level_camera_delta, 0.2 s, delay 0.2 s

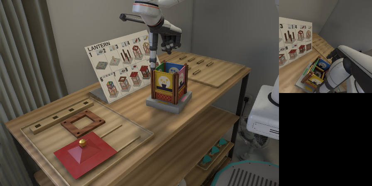R 78 346 922, 4 100 9, 52 -10 85, 97, tips 21 -16 175, 22 144 178, 9 62 106, -14 57 94, -30 55 85. Base. Camera 585, -3 49 87, 100 6 0

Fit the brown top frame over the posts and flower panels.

R499500499500500500501t500500500i499504499m500500500r500500500l500500500 B515578501
